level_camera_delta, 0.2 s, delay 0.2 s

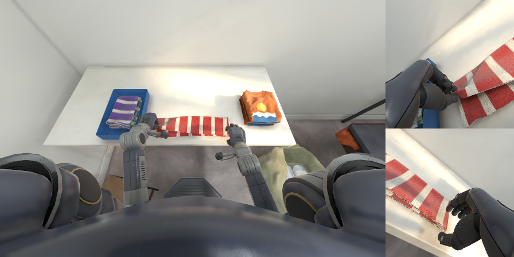R 189 624 290, -1 91 41, 0 -41 91, 45, tips 15 17 124, 21 77 126, 4 76 125, -12 76 122, -28 79 109. L -194 593 337, 0 97 24, 0 24 -97, 1, tips 15 -37 125, 21 -54 127, 4 -52 127, -12 -47 122, -27 -49 109. Base. Head 0 62. Camera 666, 0 88 47, 100 0 0

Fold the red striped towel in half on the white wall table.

R500500500500500500501t500500500i500500500m500499500r500500500l500499500 L498509484505500500499t502479493i499513496m501508496r500500500l500499500 B500500500
